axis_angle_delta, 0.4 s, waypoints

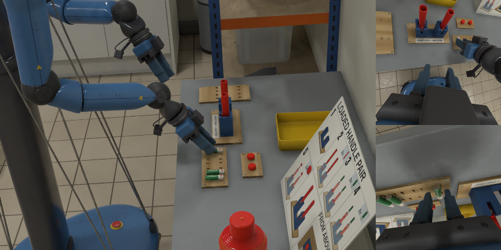R 461 -117 34, 60 0 -80, 1 100 0, 28. L 339 55 179, 49 -30 -82, -27 -94 19, 36. Base. Camera 509 -1600 1075, -6 84 -54, 100 2 -8

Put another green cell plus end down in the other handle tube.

right position: 0.7 0.0 -0.8; rotation: 0.77 -0.33 -0.54 0.1
left position: 0.0 0.0 0.0
base: 0.0 0.0 0.0
